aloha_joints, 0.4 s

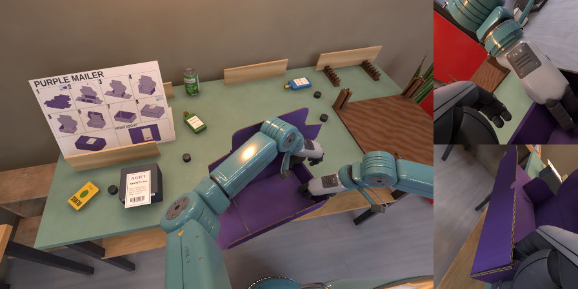R joints 37 41 -63 112 46 -58 -19, 385 -112 822, 14 -14 -98, 25 96 -11, 10, tips 14 38 124, 22 59 125, 4 67 125. L joints 55 10 -63 84 63 -62 -35, 462 -75 906, 14 -5 -99, 1 100 -5, 52, tips 15 -14 124, 21 -80 125, 4 -80 125. Torso joints 349. Base. Camera 143 228 1517, 59 -8 -81, -18 -98 -4
[0.968, 0.182, -1.101, 1.469, 1.102, -1.084, -0.613, 0.54, 0.015, -0.014, 0.124, 0.021, -0.080, 0.125, 0.004, -0.080, 0.125, 0.640, 0.720, -1.096, 1.962, 0.809, -1.012, -0.331, 0.10, 0.014, 0.038, 0.124, 0.022, 0.059, 0.125, 0.004, 0.067, 0.125, 0.349, 0.000, 0.000, 0.000]

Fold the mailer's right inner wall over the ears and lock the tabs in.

[0.931, 0.334, -1.079, 1.714, 0.999, -1.157, -0.382, 0.81, 0.015, 0.000, 0.124, 0.021, -0.093, 0.125, 0.004, -0.094, 0.125, 0.639, 0.719, -1.096, 1.961, 0.807, -1.011, -0.329, 0.00, 0.017, 0.045, 0.122, 0.021, 0.056, 0.124, 0.004, 0.065, 0.125, 0.349, 0.000, 0.000, 0.000]
